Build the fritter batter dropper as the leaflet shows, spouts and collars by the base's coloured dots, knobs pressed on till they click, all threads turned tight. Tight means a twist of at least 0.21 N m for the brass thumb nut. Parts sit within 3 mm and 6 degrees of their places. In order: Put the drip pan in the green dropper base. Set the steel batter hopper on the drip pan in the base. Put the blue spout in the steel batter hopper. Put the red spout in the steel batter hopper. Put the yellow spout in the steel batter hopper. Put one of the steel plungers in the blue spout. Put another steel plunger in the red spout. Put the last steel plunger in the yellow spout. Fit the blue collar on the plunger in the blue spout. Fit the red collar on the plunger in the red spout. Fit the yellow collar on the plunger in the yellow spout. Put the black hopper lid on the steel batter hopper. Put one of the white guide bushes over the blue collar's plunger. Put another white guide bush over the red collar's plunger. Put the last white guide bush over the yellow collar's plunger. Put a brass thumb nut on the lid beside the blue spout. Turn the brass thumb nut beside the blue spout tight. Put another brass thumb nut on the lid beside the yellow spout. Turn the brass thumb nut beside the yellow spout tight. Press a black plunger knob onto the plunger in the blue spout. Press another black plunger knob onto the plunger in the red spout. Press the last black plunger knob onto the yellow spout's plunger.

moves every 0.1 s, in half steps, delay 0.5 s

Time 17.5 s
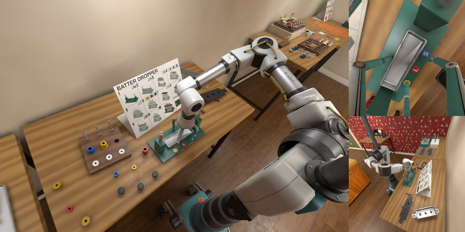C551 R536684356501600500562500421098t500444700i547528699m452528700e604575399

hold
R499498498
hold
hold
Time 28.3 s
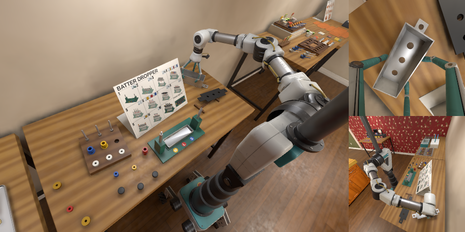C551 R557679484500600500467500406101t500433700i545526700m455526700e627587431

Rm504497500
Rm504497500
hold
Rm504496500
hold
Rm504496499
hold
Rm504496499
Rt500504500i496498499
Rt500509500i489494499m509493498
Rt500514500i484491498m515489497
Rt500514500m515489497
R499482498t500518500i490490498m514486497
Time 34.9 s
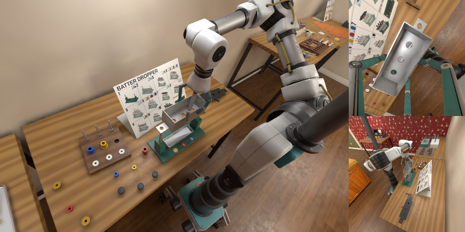C551 R537629356500600500563500423081t500432699i532520699m471520699e603544413

R499522496
R499512496
R499504496
R501502498
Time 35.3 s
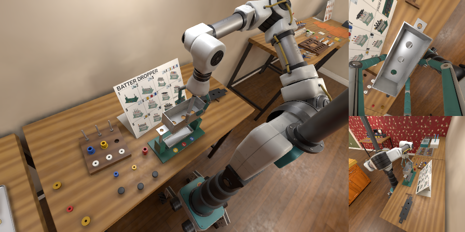C551 R537633355502600500563499423081t500432699i532520699m471520699e602545413

hold
hold
R499496496
hold
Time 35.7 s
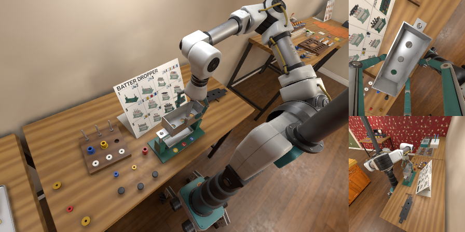C551 R537638355503600499563498423081t500432699i533519699m471520699e600548414

hold
R499518496
R499542496
R499562498
R499566498
R499556496
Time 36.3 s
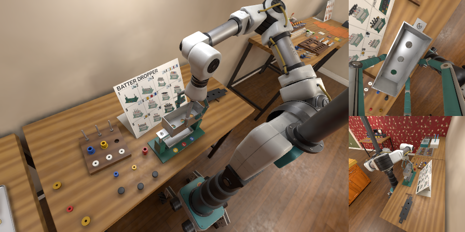C551 R537639355502600499563498422081t500432699i533519699m471519699e600548414

R499540496
R499518496
hold
hold
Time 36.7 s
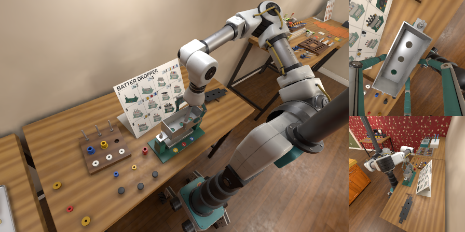C551 R537647355503600499563498422081t500432699i533519699m471520699e598551415

hold
R499498498t499510501i500496500m502493499
Rt500501500i500500501m500501500
Rt500499500i501500500m499500500
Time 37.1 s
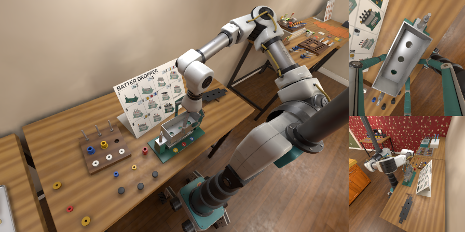C551 R537654355503600500563498422081t500432699i533519699m471520699e595556416

Rt500498500i502500500m498500500
Rt500498500i503500499m497500500
Rt500497500i503501500
Rt500493500i513506500m487505500
Rt500489500i523512500m474511499
Rt500489500i523513500m471514499
Rt500495501i514508500m482509500
Rt500501500m494503500
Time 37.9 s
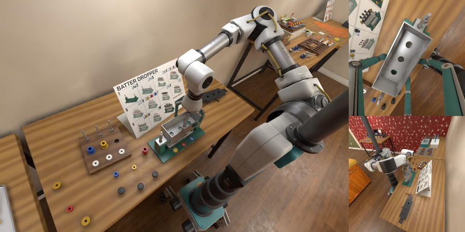C551 R537654355502600500563498423087t500429699i535521699m469522699e595556416

Rt500504500
Rt500504500
Rt500504500
Rt500504500
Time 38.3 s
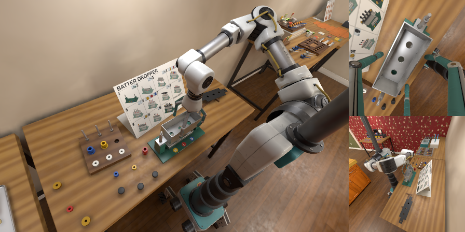C551 R537654355502600500563498423133t500416699i558534700m442534699e595556416

Rt500504500
Rt500504500
Rt500504500
Rt500505500
hold
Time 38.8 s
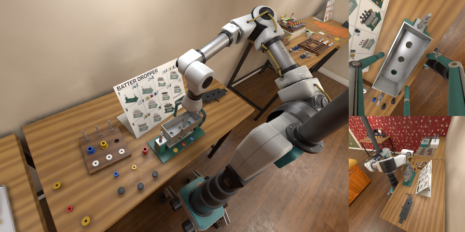C551 R537654355502600500563498423133t500421700i561535700m439535699e595556416

hold
R499496496
R499482496
R499456496
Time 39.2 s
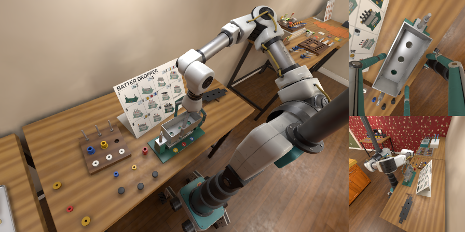C551 R537654355502600500563498423129t500427699i561535700m439535699e595556416

R501450498
R501466498
hold
R497496497
hold
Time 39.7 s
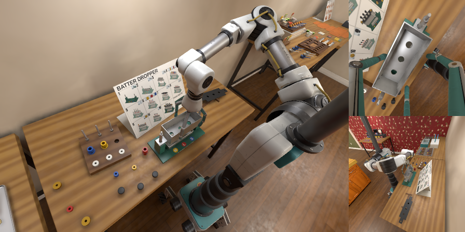C551 R537654355502600500563498423127t500430699i561535700m439535699e595555416

R499498496
R499490498
R499472498
R499454498
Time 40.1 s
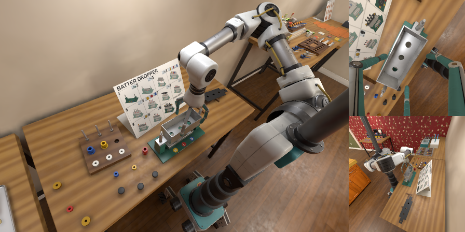C551 R537647355502600500563498423127t500430699i561535700m439535699e597552415

R501444496e519472495
R499454496e517476495
R499472496
hold
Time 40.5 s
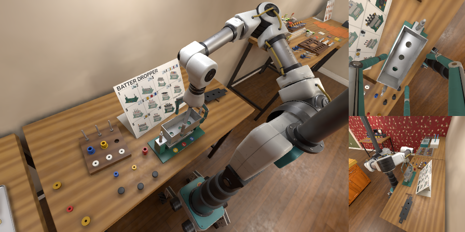C551 R537647355502600500563498423127t500430699i561535700m439535699e597552415

hold
hold
hold
B498505501
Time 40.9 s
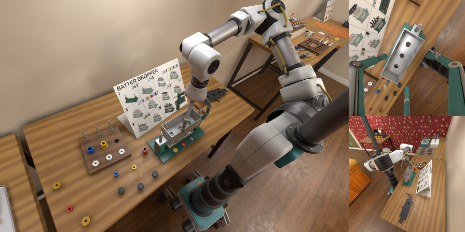C551 R537638355502600500563499423127t500430699i561535700m439535699e600548414

B495514503
B492524506
B488534508
B485542509
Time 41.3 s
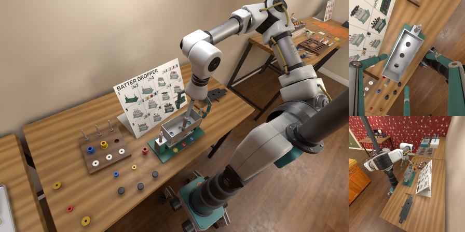C551 R537637355502600500563498423127t500430699i561535700m439535699e600547414

B482549511
B480553513
B478557514
B477560514
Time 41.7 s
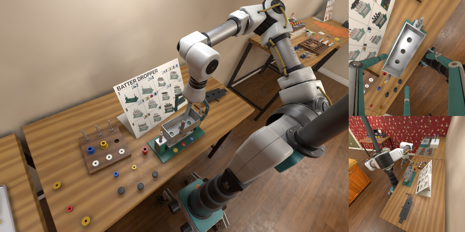C551 R533637349502600499564498423127t500430699i561535700m439535699e595547409

B477562514
B477561514
B478559514
B479556514
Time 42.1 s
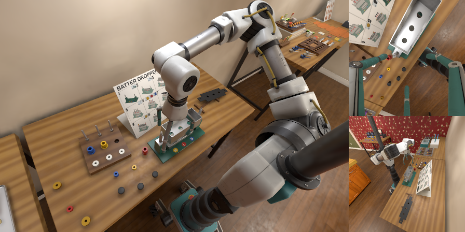C551 R515637327503600500567498426127t500430699i561535700m439535699e576547391

B481552512
B483546510
B486538509
B489529507
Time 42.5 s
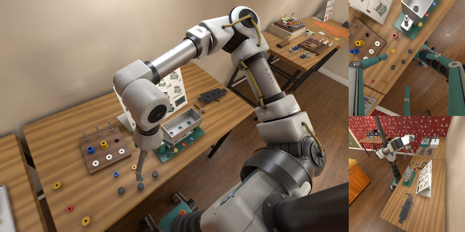C551 R496637301502600500570498429127t500430699i561535700m439535699e556547368

B492520505
B496510503
hold
hold
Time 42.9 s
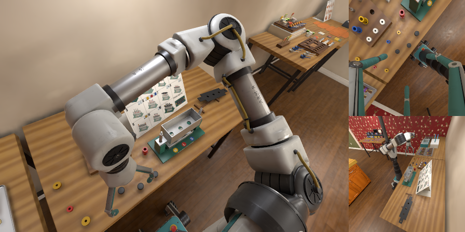C551 R482637278503600500573498431127t500430699i561535700m439535699e539547347

hold
hold
hold
hold
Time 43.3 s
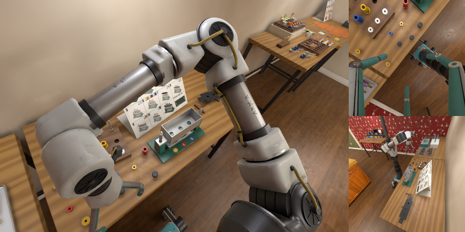C551 R477637270503600501573498432127t500430699i561535700m439535699e533547339

hold
hold
hold
hold
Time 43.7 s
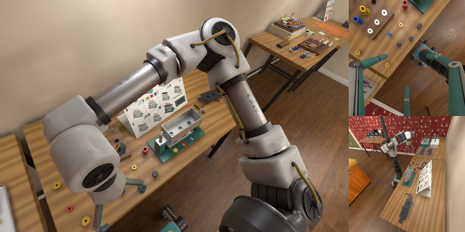C551 R478637272502600500574498432127t500430699i561535700m439535699e533547339

R487498514500494500500t500506500i496498500m506497500
R471500532500488500500t500511500i491495500m511494500
R452514560500478500500t500512500i490494500m511493500
R435532583501472502500t500512500i490494500m511493500
R425548598501466502500t500512500i490494500m511494500
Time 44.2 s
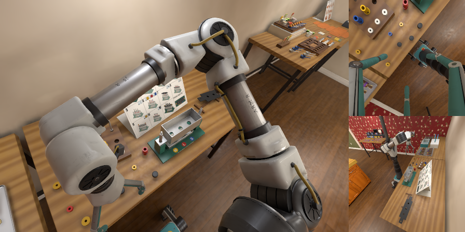C551 R478637271502600500573498432127t500430699i561535700m439535699e532547338

R421556601501464502500t500512500i490494500m511494500
R419560602501464502500t500512500i490494500m511494500
R421562601502464501500t500512500i490494500m510494500e484554510
R421566601503464503500t500512500i490494500m510494500
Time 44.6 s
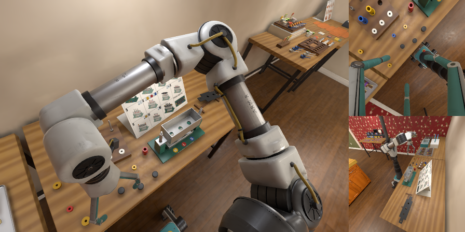C551 R473638277502600500578498437107t500441699i553530700m449530699e532550340

R421566601501464504500t500512500i489494500m510494500
R423568599501464504500t500512500i489494500m510494500
R424566597501466504500t500512500i489494500m510494500
R435560581502470501500t500511500i489494500m510494500
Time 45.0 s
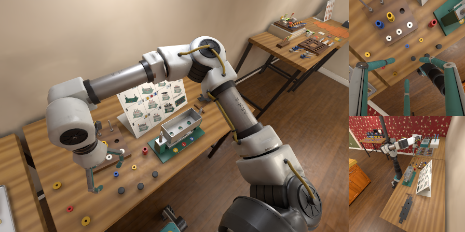C551 R459647295502600499590498456076t500456699i540523700m462522699e531562345

R448548563502476501500t500505500i491495500m504498500
R466534542502484501500t500504500i495497500m504498500
R479520524t500503499i498498499
R490510511501496502500t500507498i493496497m508495498
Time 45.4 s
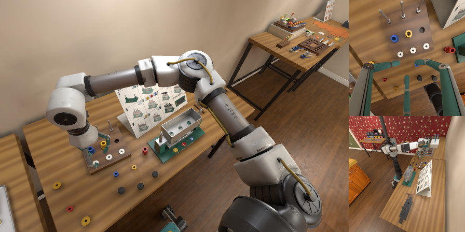C551 R445660315501600499597499477045t500472700i527516700m475514699e526573345

R495504503t500501500i499499500m500499500
R498502499501498502500t500503499i494497498m504497498
Rt500497501i503502501m497502501
Rt500497501
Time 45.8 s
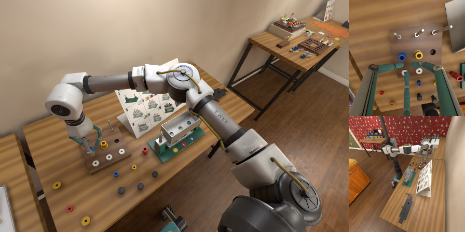C551 R434670328501600500600499493024t500482700i515509700m483510699e521582343

Ri504502502
hold
hold
Rt500496500i497498501m503498501
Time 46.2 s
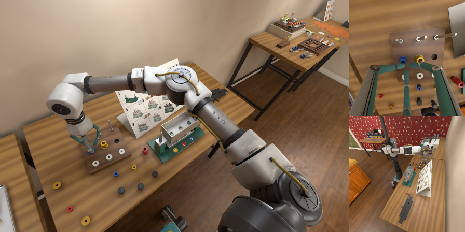C551 R433671330500600500600500495015t500486699i512507698m487507698e520583342

hold
Rt500496500i496498501m503498501
Rt500495500i495497499m504498500
Rt500495500i494497499m505497500
Rt500495500m505497499
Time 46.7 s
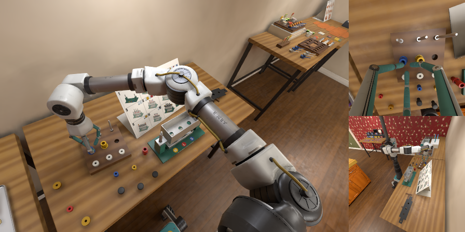C551 R433672330500600500600500496020t500484700i515508700m486508699e520583343

Rt500494500
Rt500494500
Rt500494500
Rt500494500
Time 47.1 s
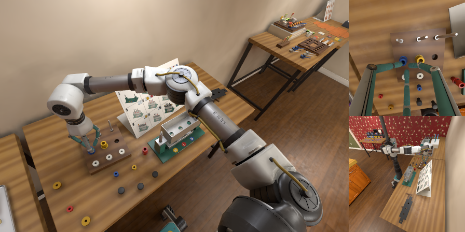C551 R433672330500600500600500496017t500477700i509505700m490506700e520583343

Rt500494500
hold
hold
R501516498t500499500
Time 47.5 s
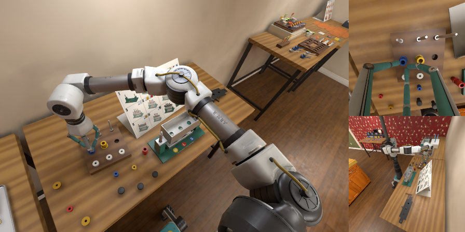C551 R433672330500600500600500496017t500469700i506503700m494503699e520583343

R503532497
R501540498
R498532499
R495518497
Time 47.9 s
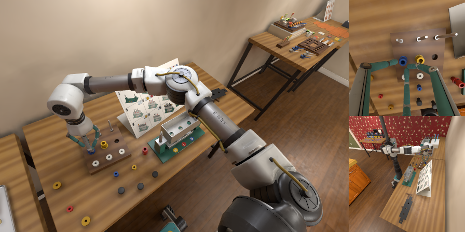C551 R433672330500600500600500496021t500463700i506503700m494503699e520583343

R495508495
hold
hold
hold
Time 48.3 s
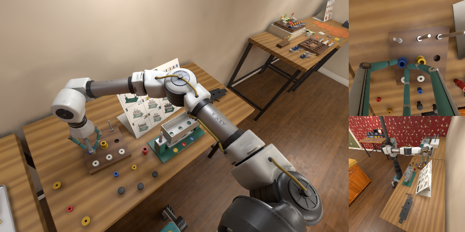C551 R433677330500600500600500495021t500462700i506503700m494503699e520586343

R499498498t500505500
hold
Rt500505500
Rt500505500
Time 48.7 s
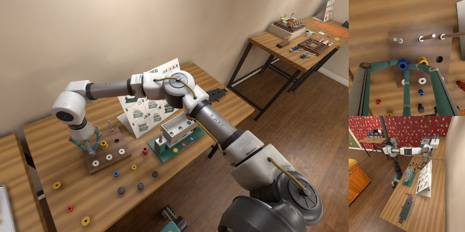C551 R432679330500600500600500496021t500462700i506503700m494503699e519587342

Rt500505500
Rt500505500
Rt500506500i499499500m501499500
Rt500506499i499498499m502498500
Rt500508499i498497499m503497500
Rt500509498i498496498m503496499
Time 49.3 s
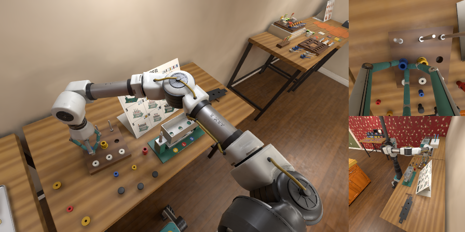C551 R432679330500600500600500496018t500468700i506504700m494503699e519587342

Ri498495498m503495498
Ri497494498m503494498
hold
R499494498
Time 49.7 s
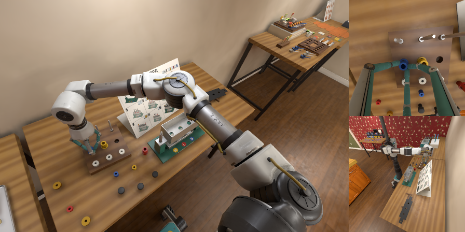C551 R432679330500600500600500496016t500471700i506504700m494504700e519587342

R499472498
R501448498
R506426498
R515418500502498499500
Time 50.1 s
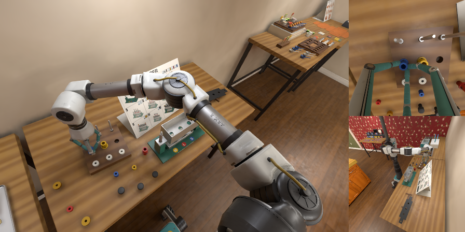C551 R432679330500600500600500496015t500472700i506504699m494504700e519587342

R540416510502494499500
R570418523500488500500e572448537
R600422534499482498500
R618428539499478498500
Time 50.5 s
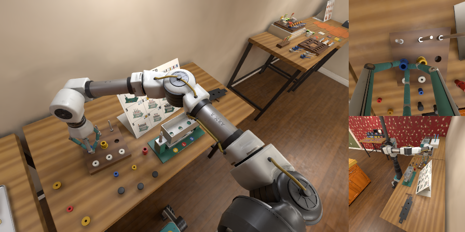C551 R432675330500600500600500495015t500472700i506504700m494504700e519585342

R627434541499476498500
R629440543499476498500
R632444544499476498500
R632448544499476498500
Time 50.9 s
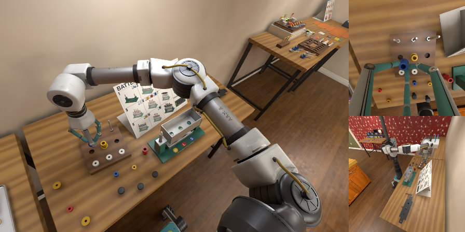C551 R438661332500600501600500499015t500472700i506504700m494504700e527576346

R633452543499476498500e637488516
R635456543499474498500e636492508
R636458545499474498500e636498499
R636462545499474498500
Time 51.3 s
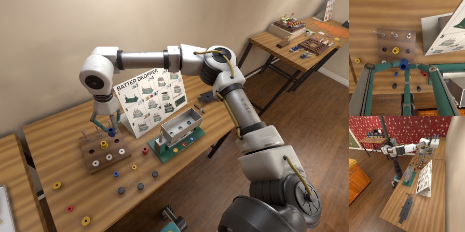C551 R461648340500600501599500513015t500472700i506504700m494504700e549569355

R636470545499476498500
R636474547499476498500
R638480546501474498500
R638488546501474498500e629530462
